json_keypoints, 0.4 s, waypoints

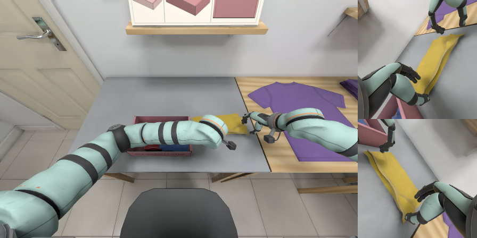R 433 -304 822, 0 0 -100, 95 30 -1, 40, tips 13 13 105, 17 66 105, 4 66 105. L 413 -119 821, 0 0 -100, -97 26 0, 40, tips 13 -13 104, 18 -66 105, 3 -66 105. Base. Head 0 45. Camera 180 -2 1281, 54 0 -84, 0 -100 0
{"right": {"points": [433.7, -303.1, 942.3, 404.6, -312.6, 822.5, 461.8, -294.7, 822.2], "thumb": [12.8, 13.2, 104.5], "index": [17.2, 66.0, 104.9], "middle": [3.7, 65.7, 105.3]}, "left": {"points": [413.0, -119.6, 940.7, 384.4, -111.3, 820.7, 442.1, -126.9, 820.7], "thumb": [12.8, -13.3, 104.4], "index": [17.5, -65.8, 105.4], "middle": [3.4, -65.7, 105.3]}, "base": [0.0, 0.0, 0.000], "head": [0.001, 0.787]}

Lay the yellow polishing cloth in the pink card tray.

{"right": {"points": [471.6, -284.8, 956.0, 449.0, -304.7, 836.1, 493.3, -264.4, 836.0], "thumb": [12.6, 12.7, 104.6], "middle": [3.7, 65.6, 105.3]}, "left": {"points": [415.0, -141.3, 957.0, 391.6, -122.3, 837.1, 437.5, -160.4, 836.9], "thumb": [13.0, -12.6, 104.2], "index": [17.7, -66.3, 105.4], "middle": [3.7, -65.9, 105.1]}, "base": [0.0, 0.1, 0.000]}
